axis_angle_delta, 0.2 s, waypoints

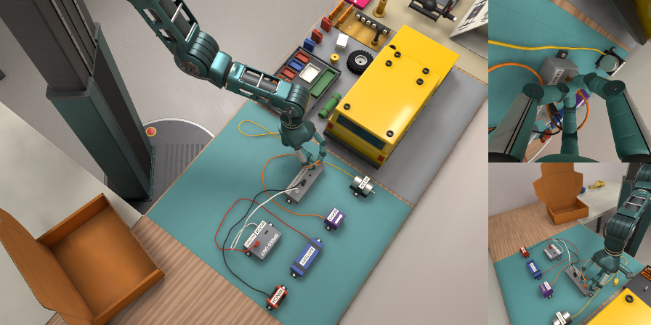R 523 -213 849, 50 -45 -75, 58 -47 67, 3, tips 0 2 146, 11 6 151, -12 7 151. Base. Camera 318 -731 2056, 0 39 -92, 100 -1 0

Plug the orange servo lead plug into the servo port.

position: 0.0 -0.1 -1.9; rotation: -0.19 0.25 0.95 0.5; gripper: 0.6; thumb: 0.0 0.7 -0.5; index: -2.2 -1.3 -1.5; middle: 2.3 -1.3 -1.5
base: 0.0 0.0 0.0
